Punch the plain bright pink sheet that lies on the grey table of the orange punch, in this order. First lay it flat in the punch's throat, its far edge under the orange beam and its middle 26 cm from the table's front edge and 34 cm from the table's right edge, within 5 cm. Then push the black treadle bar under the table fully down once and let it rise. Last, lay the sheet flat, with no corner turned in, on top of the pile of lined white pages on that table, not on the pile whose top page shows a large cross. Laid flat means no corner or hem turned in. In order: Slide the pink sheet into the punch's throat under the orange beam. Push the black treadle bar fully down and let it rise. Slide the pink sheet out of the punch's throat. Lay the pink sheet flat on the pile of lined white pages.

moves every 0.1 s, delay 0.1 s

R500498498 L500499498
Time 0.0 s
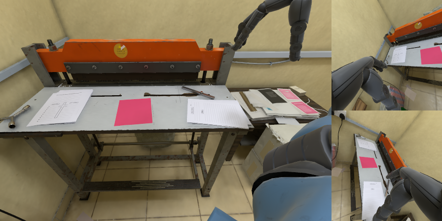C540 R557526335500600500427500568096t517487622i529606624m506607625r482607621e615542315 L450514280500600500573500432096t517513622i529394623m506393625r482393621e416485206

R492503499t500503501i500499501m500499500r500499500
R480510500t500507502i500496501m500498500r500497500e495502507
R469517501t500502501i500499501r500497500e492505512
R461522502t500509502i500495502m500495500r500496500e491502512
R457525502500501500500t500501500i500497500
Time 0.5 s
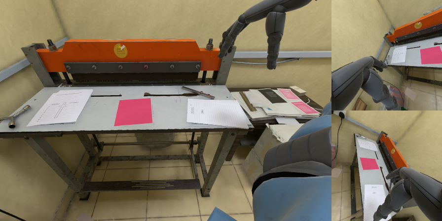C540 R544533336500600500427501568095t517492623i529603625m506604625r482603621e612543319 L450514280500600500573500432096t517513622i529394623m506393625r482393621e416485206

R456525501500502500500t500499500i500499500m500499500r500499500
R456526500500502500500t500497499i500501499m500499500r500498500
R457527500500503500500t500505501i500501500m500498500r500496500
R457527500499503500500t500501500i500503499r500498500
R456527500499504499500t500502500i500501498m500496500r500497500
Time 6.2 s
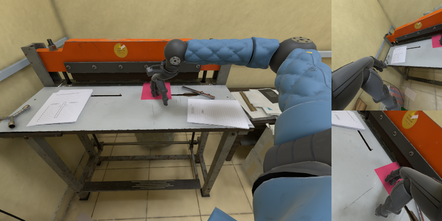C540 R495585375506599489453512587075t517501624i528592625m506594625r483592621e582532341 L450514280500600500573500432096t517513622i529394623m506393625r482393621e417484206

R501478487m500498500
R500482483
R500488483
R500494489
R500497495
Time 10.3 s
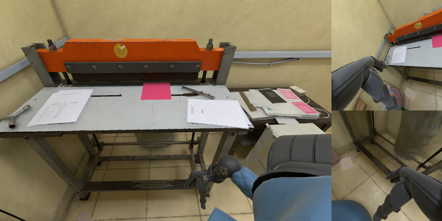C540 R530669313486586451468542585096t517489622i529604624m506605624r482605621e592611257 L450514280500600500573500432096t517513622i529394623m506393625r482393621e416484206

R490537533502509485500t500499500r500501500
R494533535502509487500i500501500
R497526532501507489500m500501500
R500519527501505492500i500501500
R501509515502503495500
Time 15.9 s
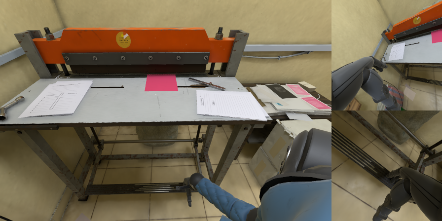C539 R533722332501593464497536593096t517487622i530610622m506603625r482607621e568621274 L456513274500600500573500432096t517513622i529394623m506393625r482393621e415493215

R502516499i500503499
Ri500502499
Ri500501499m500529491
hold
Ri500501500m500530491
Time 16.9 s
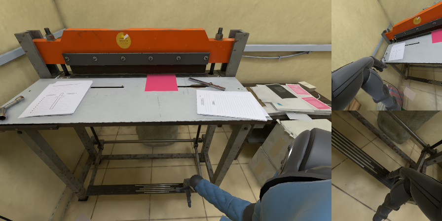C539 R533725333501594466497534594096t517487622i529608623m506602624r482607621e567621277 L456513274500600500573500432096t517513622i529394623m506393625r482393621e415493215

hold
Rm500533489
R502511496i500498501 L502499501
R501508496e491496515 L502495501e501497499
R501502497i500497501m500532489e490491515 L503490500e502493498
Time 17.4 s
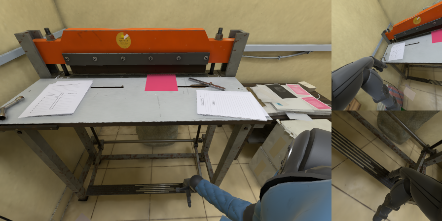C539 R533725333501594466497534594096t517487622i529609622m506604624r482607621e567621276 L456513274500600500573500432096t517513622i529394623m506393625r482393621e415493215

R500495498i500496501e490486514 L503485499e503489497
R500490499494499501500e490482513 L503481500e504486496
R500486499i500496501e492479511 L502477500e505484496
R500481500i500500501e495478508 L502473500501500501500e506483496
R500481499i500501500e496478508 L501475500e505484496
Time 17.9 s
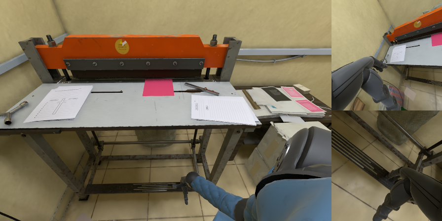C539 R528725336501593464497536593096t517487622i529604624m506609623r482607621e562623280 L453512277500600500573500432096t517513622i529394623m506393625r482393621e414495217

R501484498m500524492e495478509 L501479500e504485496
R501485498i500501500m500516494e494478509 L500481500e504485497
R501483498m500508497e495478508 L500479500e504485497
R501501497499500500500t500503501i500501500m500486506r500497500 L501499499e500501501
Rm500478509 Le503493496
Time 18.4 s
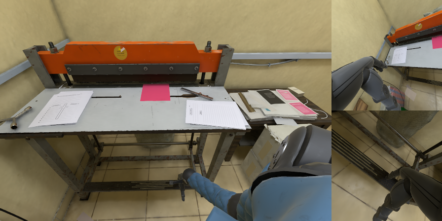C539 R525725339501593464496536593096t517488622i529604624m506633616r482607621e559622283 L448513282501600499573499432096t517513622i529394623m506393625r482393621e412497219

Rm500479508
Rm500479506 L500500499
R501503494m500476505
Rm500474504
R501499493m500472504 L501495498
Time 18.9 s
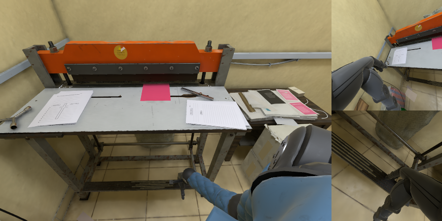C540 R525725341500594467496533594096t517491623i529604624m506617621r482604621e559622282 L450512280499600501573501432096t517513622i529394623m506393625r482393621e413495217

R501493492m500470503e496492501 L502489497e502491496
R500485492m500468503e494483501 L502483496e503485494
R499478494499500500500m500482501e495478500 L502478495501500501500e504483495
R500473500m500509500e498478500 L501476498e505484497
R500472500m500515500e500478499 L500473500e506483498
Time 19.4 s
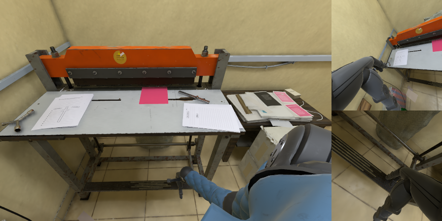C540 R521725342500593465496535593089t517490623i529604624m506589624r482604621e555623285 L448510282498600502573502432096t517513622i529394623m506393625r482393621e412496218

R500475500m500512500e498478501 L500475499e505484498
R500478500e496478502 L500479498e503485497
R500479500m500502500e496479502 L500480499e503485497
R501480500e497479503 L500481499e503486498
R501480499e497479503 L500481499e503486498
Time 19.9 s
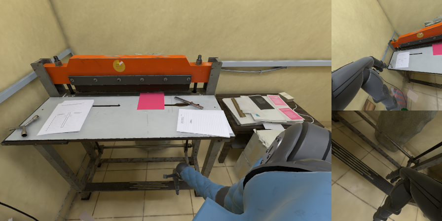C540 R517724347500593464496536593096t517490623i529604624m506603625r482604621e550623288 L443509286498600501573502432096t517513622i529394623m506393625r482393621e411498221

R500480499e496478503 L500481499e503486498
R500480499e496477503 L500481499e503486498
R501478499e497477503 L500479499e503485498
R501478499e497477503 L500478499e504485498
R500479499e496477504 L500480499e503485498
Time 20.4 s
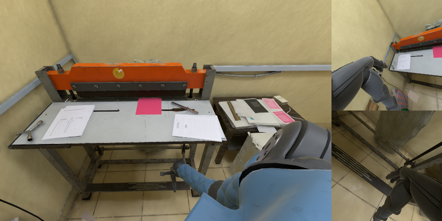C540 R513724351501593464496536593096t517490623i529604624m506603625r482604621e545621293 L439510291498600501573502432096t517513622i529394623m506393625r482393621e410499223

R500480499e496477504 L499481499e503486498
R501480499e496477504 L498481499e502486499
R501483498e493475507 L499484499500500499500e502487499
R501488498e490475512 L500489499e500490499
Re492486509 L499495500500500500500
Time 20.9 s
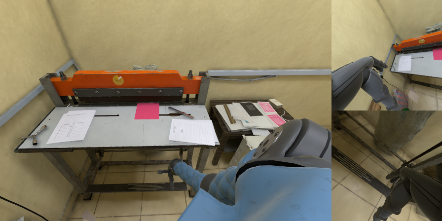C540 R509726353501593464496536593096t517490623i529604624m506603625r482604621e540621297 L435512294499600501573501432096t517513622i529394623m506393625r482393621e408503226

R501497499499500499500
L499499499
hold
hold
R495492492503498504500t500501501i500498501m500499500r500498500
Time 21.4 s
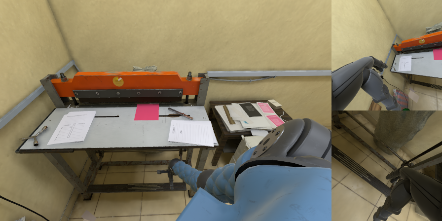C540 R509727353501593463496537593096t517490623i529604624m506603625r482604621e538619300 L434513295499600501573501432096t517513622i529394623m506393625r482393621e407503226

R490485483505495508500m500498500
R487477476505492511500r500498500e533511461
R484471474505491513500i500499500r500498500e543505470
R485465471503490513500t500503501i500499500e550498481
R485460468501489512500t500501500m500499500e547494485
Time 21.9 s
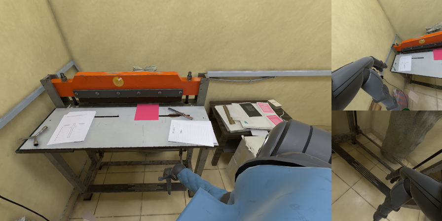C540 R503717343489595470479527594093t517492623i529601625m506602625r483601621e553623284 L434513295499600501573501432096t517513622i529394623m506393625r482393621e407503226

R487456469500489511500t500502501i500498500m500498500
R489454472499489509500t500506501i500496501m500497500r500499500
R491452476498489507500t500502500i500501500m500499500
R492451478497489506500t500505501i500499500r500499500
R493451479496490505500t500498499i500500499r500499500
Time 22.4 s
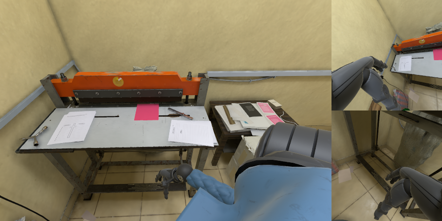C540 R496692328480592466456522587087t517496624i528599625m506599625r483600621e574619277 L434513295499600501573501432096t517513622i529394623m506393625r482393621e407503226

R494450481496490504500t500501500i500498500m500498500r500498500
R495449484497491503500t499495499i500500499m500499500
R495448486497491502500t500498500i500499500
R495448488496491502500t500506502i500495501m500498500
R495447490496492501500t500501500i500499500m500499500r500499500
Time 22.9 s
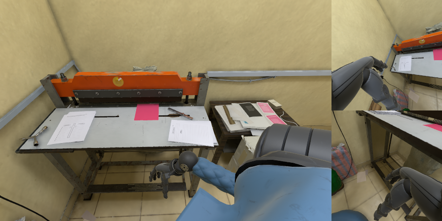C539 R493661318481588456439524575085t517496624i528596625m506598625r483598621e586613283 L434513295499600501573501432096t517513622i529394623m506393625r482393621e407503226

R495446493497494500500i500498500m500499500
R495446497498494500500t500505501i500496500m500498500r500498500
R494447502499495500500t500498499i500501500m500499500
R493448508499497499500t500499500i500499500m500499500r500498500
R492451516500500498500t500506501i500496500m500497500
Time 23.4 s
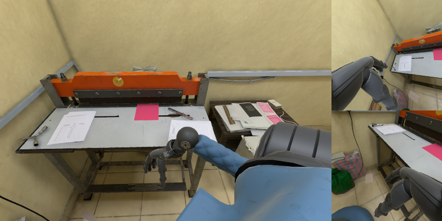C540 R490635318486587452432527569080t517498625i528594625m506596625r483596621e584611294 L434513295499600501573501432096t517513622i529394623m506393625r482393621e407503226

R492455523502502498500t500501499i500500499m500499500
R491462532504505497500m500499500
R491470540505507497500t500497498r500498500
R490480545506508496500t500498500i500499501m500499500
R490489548507509496500t500504501i500496501m500497500
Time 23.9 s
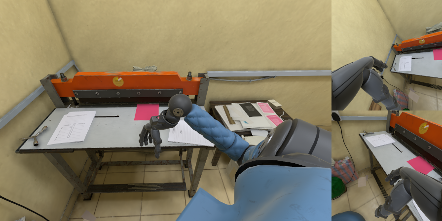C540 R485615335487590459440526575079t517499624i528594624m506594625r483594621e572606315 L434513295499600501573501432096t517513622i529394623m506393625r482393621e407503226

R491496549508509495500t500502500i500499500m500499500
R492501549508509495500t500499499r500499500
R492505549508509495500i500501500m500499500
R493508549508508494500t500504500i500497500m500498500
R493510549508508494500t500501500i500499500m500499500
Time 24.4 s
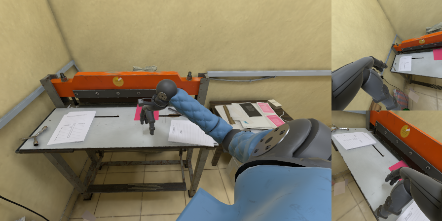C540 R480616367492596475457519588076t517500624i528591625m506592625r483593621e560599329 L434513294499600501573501432096t517513622i529394623m506393625r482393621e407503226

R493511548508508494500t500501500i500501500
R493512546507507493500m500501500
R493513544507506493500t500501500i500501500r500499500
R495511535506505495500t500501500
R497507524504503496500
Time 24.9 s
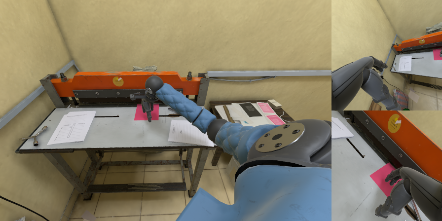C540 R477623392501599486471513595074t517501624i528592625m506592625r483592621e548594334 L434513294499600501573501432096t517513622i529394623m506393625r482393621e407503225

R498503512
hold
R500499498501500500500
hold
R500499499
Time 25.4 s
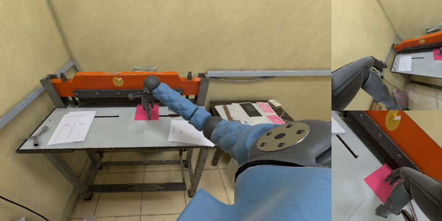C540 R476624396503599488472512595074t517502624i528592625m506592625r483592621e545593335 L434513294499600501573501432096t517513622i529394623m506393625r482393621e407503225

R500502501
R499505504
R499510505
R499514503
R499514501
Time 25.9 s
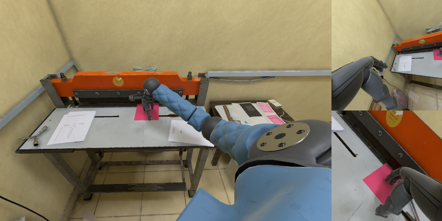C540 R476628398503599488472512595074t517502624i528592625m506592625r483592621e545593335 L434513294499600501573501432096t517513622i529394623m506393625r482393621e407503226

R500510500
R501505499
R499502498
R491501498
R481501497
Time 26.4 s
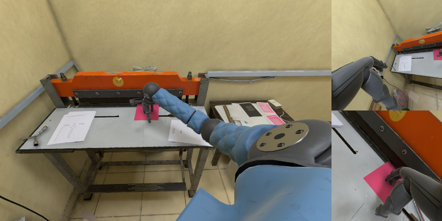C540 R475633399503599489472511595074t517502624i528592625m506592624r483592621e544595334 L434513294499600501573501432096t517513622i529394623m506393625r482393621e407503226

R470501497
R463501495
R463501487
R469501477
R486501466i500499500
